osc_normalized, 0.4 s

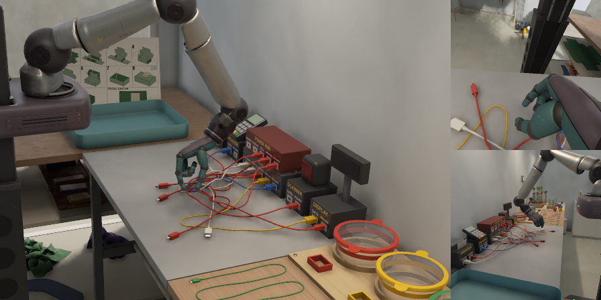R 383 -176 82, -16 -38 -91, -92 39 0, 11, tips 15 29 125, 15 66 125, 6 43 74, -10 40 66, -21 39 60. Base. Camera -230 -1652 799, 41 84 -36, 91 -42 4

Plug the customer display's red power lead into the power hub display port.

[-0.212, -0.114, -0.052, -0.002, 0.003, -0.445, 0.77, 0.000, 0.000, 0.000, 0.000, 0.000, 0.000, 0.000, 0.000, 0.000, 0.000, 0.000, 0.000, 0.000, 0.000, 0.000, 0.000, 0.000, 0.000]
